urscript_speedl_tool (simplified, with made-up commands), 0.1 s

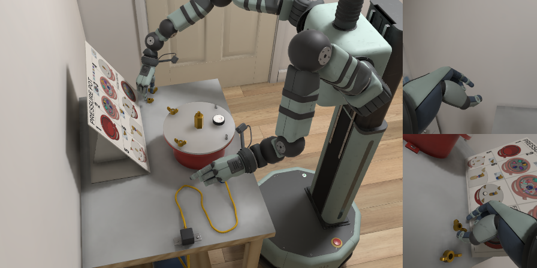R -203 1065 1218, 0 100 0, -42 0 -91, 20, tips 12 17 104, 13 62 106, 5 36 62, -8 34 55. L -11 841 654, -82 57 3, 43 58 69, 13, tips 13 -21 104, 13 -58 105, 6 -37 62, -8 -34 55. Base. Camera 1101, 0 73 69, 100 0 0

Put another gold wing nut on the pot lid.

right: speedl(in_tool([-0.002, -0.001, 0.035, 0.02, 0.01, 0.06]), a=5)
right: rq_move(205)
right: set_thumb([-0.001, 0.030, 0.000])
right: set_index([0.000, -0.029, 0.000])
right: set_middle([0.000, 0.000, 0.000])
right: set_ring([0.000, 0.000, 0.000])
left: speedl(in_tool([0.000, 0.000, 0.000, 0.00, 0.00, 0.00]), a=5)
left: rq_move(211)
left: set_thumb([0.000, 0.000, 0.000])
left: set_index([0.000, 0.000, 0.000])
left: set_middle([0.000, 0.000, 0.000])
left: set_ring([0.000, 0.000, 0.000])
set_base([0.000, 0.000, 0.00])
